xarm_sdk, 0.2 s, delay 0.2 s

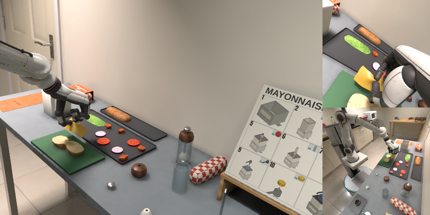R 546 297 79, 2 0 -100, 99 13 2, 0, tips 24 52 155, 26 76 157, 9 62 103, -14 57 92, -30 56 83. Base. Camera 176 -710 632, 57 72 -40, 80 -59 8
arm.set_servo_cartesian([546.0, 297.0, 79.4, 178.7, 0.4, 97.5])
arm.set_gripper_position(0)
arm.move_thumb(24.3, 52.0, 154.7)
arm.move_index(26.3, 75.6, 156.8)
arm.move_middle(9.4, 61.5, 103.0)
arm.move_ring(-13.6, 56.9, 92.1)
arm.move_little(-29.8, 55.9, 83.3)
base.move(0.0, 0.0, 0.0)

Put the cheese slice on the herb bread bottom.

arm.set_servo_cartesian([516.9, 251.0, 59.1, 179.6, 0.5, 100.0])
arm.move_thumb(24.5, 53.1, 153.8)
arm.move_index(26.5, 73.7, 155.8)
arm.move_middle(9.1, 62.2, 102.8)
arm.move_ring(-13.7, 56.9, 92.0)
arm.move_little(-29.8, 56.0, 83.0)
base.move(0.0, 0.1, 0.0)
